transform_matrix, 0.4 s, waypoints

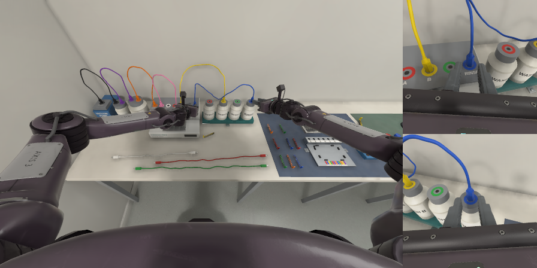R 745 -316 187, 85 31 -43, 35 -94 1, 26. L 736 49 163, 87 -24 -43, -27 -96 0, 26. Base. Head 0 52. Camera 134 -2 673, 61 0 -79, 0 -100 0
right matrix: 0.397 0.352 0.847 0.745 0.160 -0.936 0.314 -0.316 0.904 0.011 -0.428 0.187; gripper: 0.026
left matrix: 0.410 -0.269 0.871 0.736 -0.118 -0.963 -0.242 0.049 0.904 -0.003 -0.427 0.163; gripper: 0.026
base: 0.000 0.000 0.000
head: 0.000 0.907

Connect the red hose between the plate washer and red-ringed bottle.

right matrix: 0.313 0.615 0.724 0.672 0.555 -0.737 0.386 -0.312 0.770 0.281 -0.572 0.192
left matrix: 0.385 -0.535 0.752 0.657 -0.514 -0.801 -0.306 0.083 0.767 -0.269 -0.583 0.183
